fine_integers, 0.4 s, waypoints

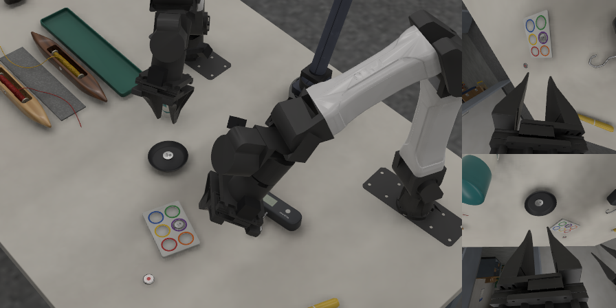R 288 -121 100, 43 17 -89, -36 93 0, 29. L 384 92 111, 43 -28 -86, -59 63 -50, 36. Camera 931 627 1145, -48 -44 -76, -69 72 2
28778,-12125,9985,-4925,26215,1222,2889,38373,9215,11082,-10657,25581,-6376,3600

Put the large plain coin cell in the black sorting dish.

28041,-12579,11614,-4949,26197,1255,2889,38131,9314,11211,-10674,25642,-6368,3600
